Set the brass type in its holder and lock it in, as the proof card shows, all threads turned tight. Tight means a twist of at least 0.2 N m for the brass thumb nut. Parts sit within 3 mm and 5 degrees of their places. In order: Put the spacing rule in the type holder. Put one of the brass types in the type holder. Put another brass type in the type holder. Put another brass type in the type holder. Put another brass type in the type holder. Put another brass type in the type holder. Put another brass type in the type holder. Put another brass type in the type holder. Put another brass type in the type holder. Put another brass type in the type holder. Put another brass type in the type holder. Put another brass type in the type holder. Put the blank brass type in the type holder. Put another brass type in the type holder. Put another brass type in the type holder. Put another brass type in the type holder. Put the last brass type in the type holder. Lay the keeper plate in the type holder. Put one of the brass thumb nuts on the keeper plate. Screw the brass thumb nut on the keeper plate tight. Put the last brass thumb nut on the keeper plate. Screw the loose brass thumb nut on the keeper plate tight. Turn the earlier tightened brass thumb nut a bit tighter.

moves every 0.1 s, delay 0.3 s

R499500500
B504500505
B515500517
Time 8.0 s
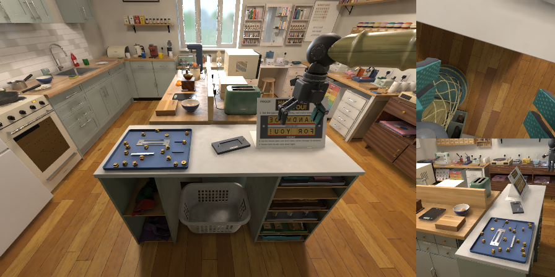C536 R585575378500600501600500500112e654509280

B528501534
R497503506 B540502549
B549503558
B554503563
B556503565
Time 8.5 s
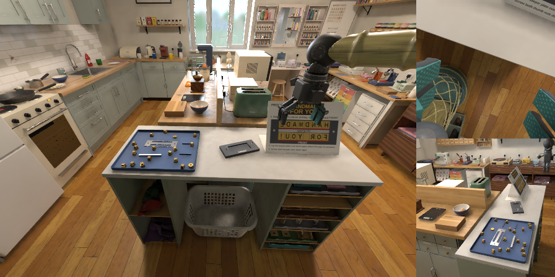C536 R584575378499600501600501500112e655509276

R498499500 B553503563
B547502556
B537502542
R500497495 B523501527
hold
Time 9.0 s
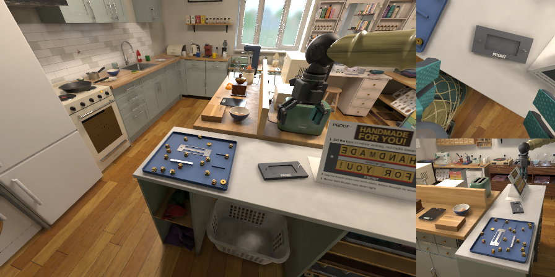C536 R584575378500600500600500500112e655509274

R503497494
R502498496
hold
hold
hold
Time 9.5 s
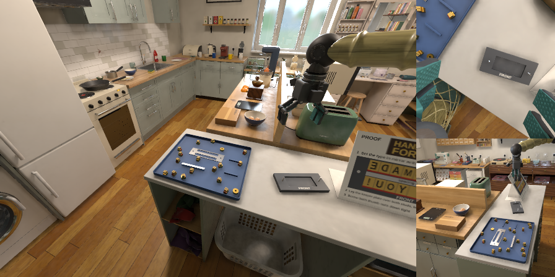C536 R585575378500600501600500500112e653509281

hold
hold
hold
hold
hold
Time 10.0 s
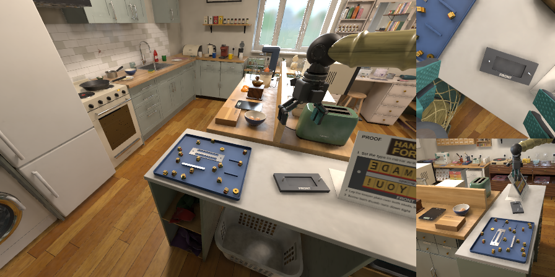C536 R585575378500600501600500500112e654509280

R498499500500501500500
R496500502500502500500
R494502504500504500500
R491502506500506499500
R488502507500507499500
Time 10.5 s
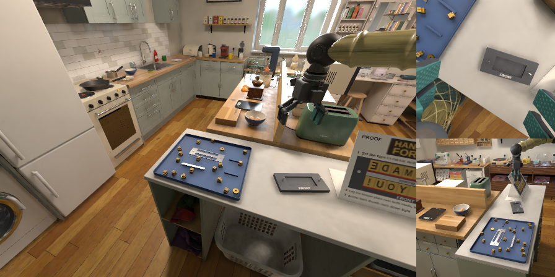C536 R584575378500600501600500499112e654509280

R485503508500509499500e488493512
R482505510500511499500e486493515
R479507512500513500500e482491517
R476508514501514500500e478489518
R474508514501516499500e476489519
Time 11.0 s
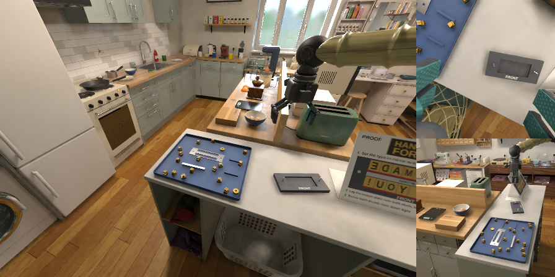C536 R579576382501600500599499485112e649505285

R471510514501517499500e474490522
R468512515501518499500e472491523
R466514516501519499500e469491525
R464516516501519500500e466492525
R461518515501520500500e464493525
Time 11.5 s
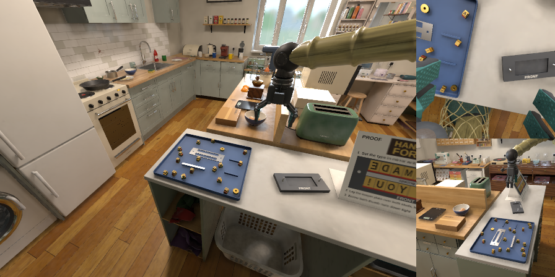C536 R565581390502600500590498457112e636500295

R459520514501520500500e463495526
R458521513502521500500e462497526
R456523512502521500500e460499525
R455525511501521500500e459501525
R454526510501521500500e458502525
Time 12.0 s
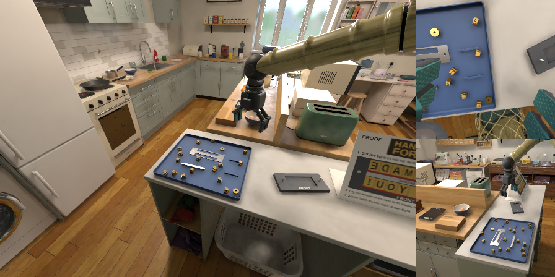C536 R544591398504600500568498426112e617496310

R454527507502520501500e459504523
R454528505502520501500e460505521
R455528503501519501500e460507520
R455528502501519501500e460508519
R456528501502518501500e462509516
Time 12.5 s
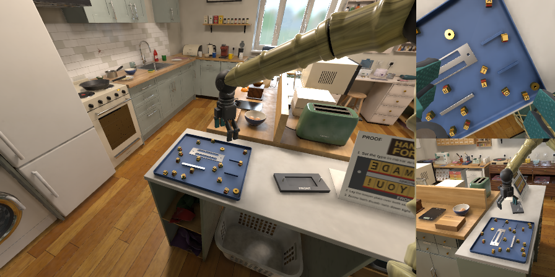C536 R520605403504600500534499406112e594496323

R459527499501517502500e465510514
R462525497501515502500e467510512
R465524496501514501500e469510511
R467523495501513501500e471510510
R470520495500512502500e474509508
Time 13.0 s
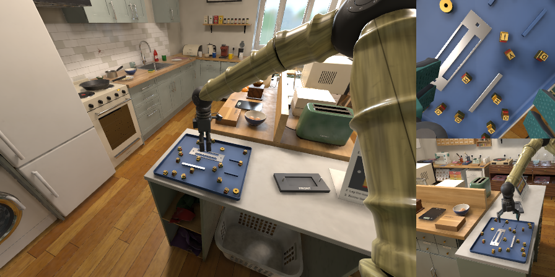C536 R496620404502600500500500400112e572501334

R474517495500510502500e478508506
R478515496501509501500e482508505
R482513495500507501500
R486510496500505501500
R490507498500504501500
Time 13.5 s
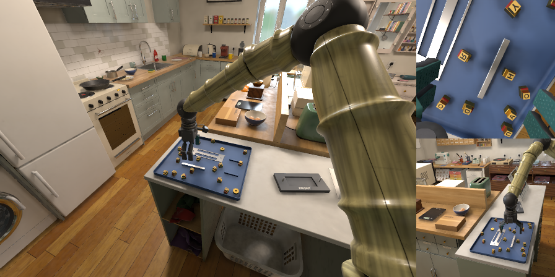C536 R480631402501600500478500403112e556506338

R495503499
R498501499
hold
hold
hold
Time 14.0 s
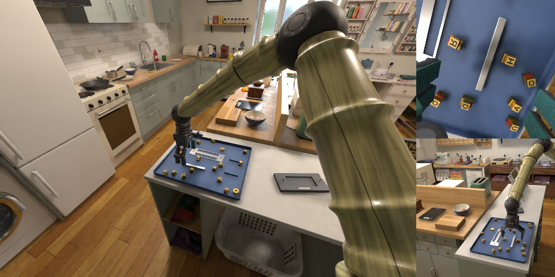C536 R474636401500600500470500405112e550508340

R500499500500500500496
R500499500501500499477e493495497
R500500501e489493495
R499500500500501500462e489494495
R500500501e491495495
R501500502500501500460e491496496
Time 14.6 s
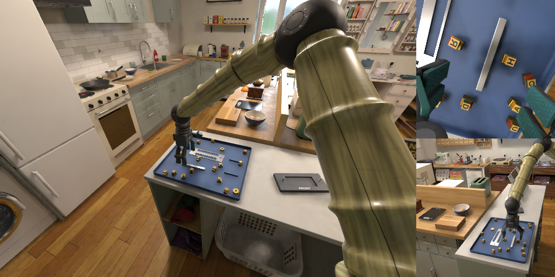C536 R474636401500600501470501404091e549508339

R500500501500501500473e491496496
R500501501500501500478e490496496
R500505501e489498497
R500509500e488501499
R500514500e486503500
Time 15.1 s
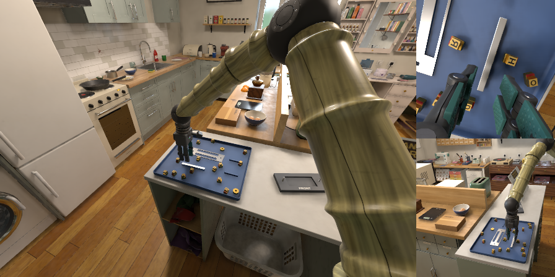C536 R474636401500600500469500405030e544505337

R500517500
R500520499
R500520500
R500517500
R500514500
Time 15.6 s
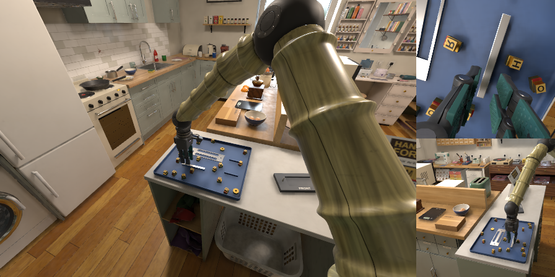C536 R474643401500600500468500405025e538506337

R500508500
R500503500
hold
R500500499500500500482
hold
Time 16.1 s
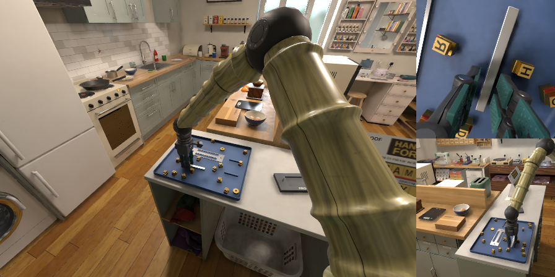C536 R474650402500600500468500405025e535510339

R500501500
hold
hold
hold
R500498500
R500494500
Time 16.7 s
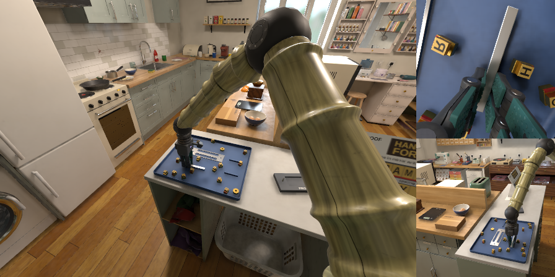C536 R474650402500600500468500405012e535510339

R500486500e504493496
R500478500e507489494
R501474500e508486492
R504475499500498500500e510486492
R512481499500492500500e518490495
R522489499500486500500e527494500
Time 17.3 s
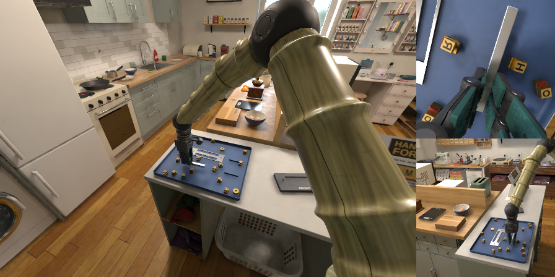C536 R474643402500600500468500405012e537507338

R535496498499479500500e539498503
R546498499499472500500e550500503
R554500497499466500500e559503502
R556499497500464500500e563505500
R556499497500463499500e564507498
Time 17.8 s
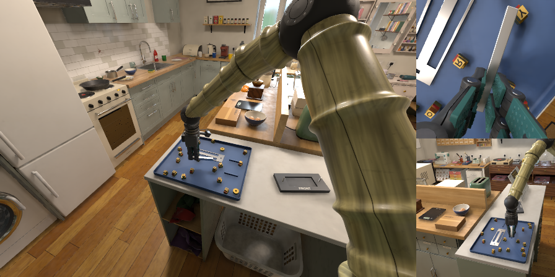C536 R487637401500600500494500400012e549502336

R555499497499463499500
R554500496499463499500
R553500495499463500500e560513490
R552499494499463500500e560515487
R552500494500462500500e558516484
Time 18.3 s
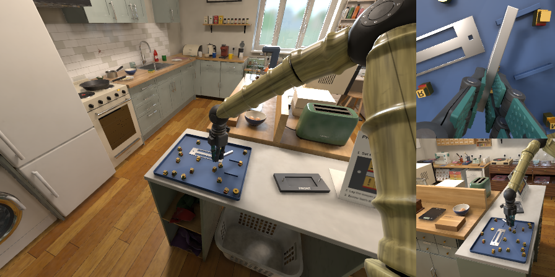C536 R517636399500600500558500419012e582505335

R551500493500462499500e554515482
R550499491500463499500e551515480
R550499490499463500500e550516477
R551499490499463500500e549517474
R551500489500463499500e547518472
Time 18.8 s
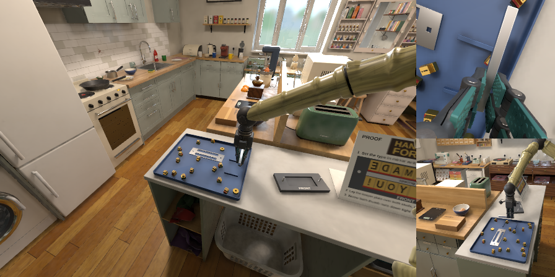C536 R545637396500600501597500476012e614513327

R550500487500463499500e545518470
R550499486499462499500e543519468
R550499485499463500500e541519465
R551499485500464500500e540520462
R550499485500465500500e536520463
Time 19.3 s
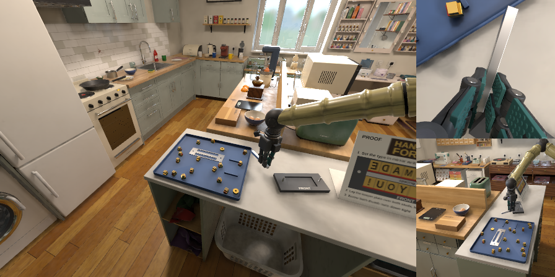C536 R573636390500600501590500544012e641523312

R545499486500468499500e531519466
R540499487500471499500e526519469
R535499488499476499500e521517473
R531499490499479499500
R525499492500482500500
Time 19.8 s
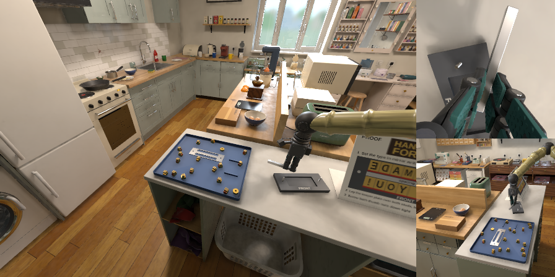C536 R599636382500600501545499589012e662534292

R521499493500485500500
R517501494500488499500
R514504495500491499500
R511509497500493500500
R508512497500495500500
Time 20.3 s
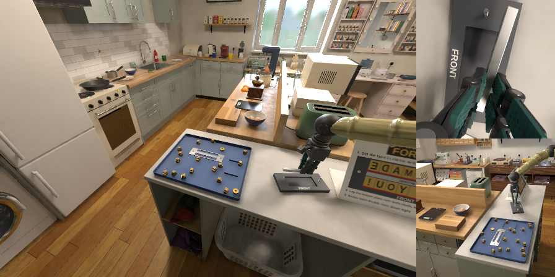C536 R615636377500600500511500599012e672542279

R505510498500496500500
R503506499
hold
hold
hold
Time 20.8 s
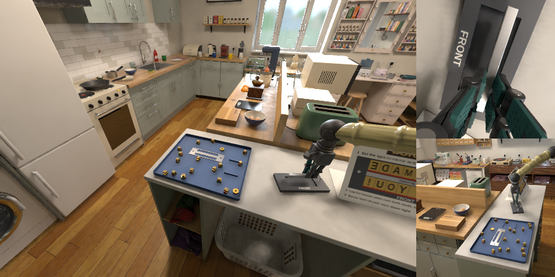C536 R620641375500600500500500600012e674546275

hold
hold
R498499499
hold
R499499500
Re501503500
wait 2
R498500498
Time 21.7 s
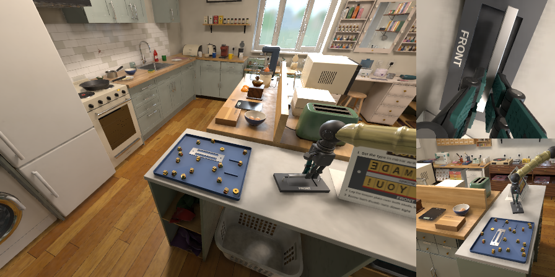C536 R620642375500600500500500600012e674546275

R497501496
R497502495500501501500
R497502496
R498503497500500501500
R499504498500500502500
